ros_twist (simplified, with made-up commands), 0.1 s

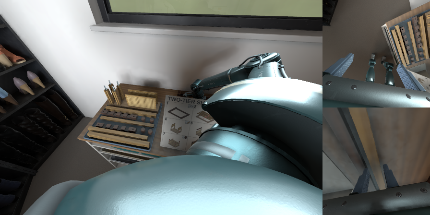R 284 -598 38, -25 -18 -95, 60 -80 -1, 34. L 527 169 436, 0 0 -100, 0 -100 0, 110. Base. Head -42 47. Camera 89 -54 611, 51 -46 -73, -67 -74 0

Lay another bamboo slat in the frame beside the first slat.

right_twist: {linear: {x: 0.123, y: 0.141, z: 0.140}, angular: {x: 0.07, y: -0.06, z: 0.00}}
right_gripper: {position: 0.030}
left_twist: {linear: {x: 0.000, y: 0.000, z: 0.000}, angular: {x: 0.00, y: 0.00, z: 0.00}}
left_gripper: {position: 0.110}
cmd_vel: {linear: {x: 0.000, y: 0.000}, angular: {z: 0.00}}
head: {pan: 0.00, tilt: 0.00}
